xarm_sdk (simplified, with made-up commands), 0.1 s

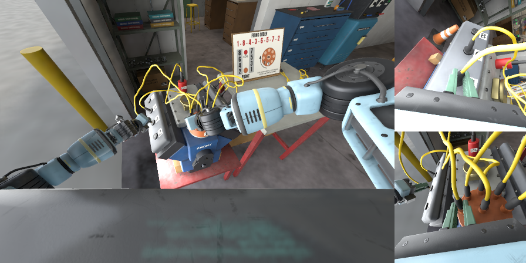R 539 26 976, 69 37 -62, 48 -88 1, 14. L 623 281 866, 81 -8 -58, 41 -64 65, 14. Base. Head 0 52. Camera 114 0 1415, 62 0 -79, 0 -100 0
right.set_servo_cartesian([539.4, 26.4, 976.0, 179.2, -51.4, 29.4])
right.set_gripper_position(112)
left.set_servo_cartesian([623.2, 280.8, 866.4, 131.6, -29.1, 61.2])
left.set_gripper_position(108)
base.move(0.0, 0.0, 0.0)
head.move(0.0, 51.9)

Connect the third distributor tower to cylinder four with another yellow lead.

right.set_servo_cartesian([539.5, 25.5, 973.3, 179.1, -51.0, 29.5])
right.set_gripper_position(0)
left.set_servo_cartesian([624.4, 279.8, 864.9, 131.6, -29.1, 61.1])
left.set_gripper_position(0)
base.move(0.1, -0.2, 0.0)
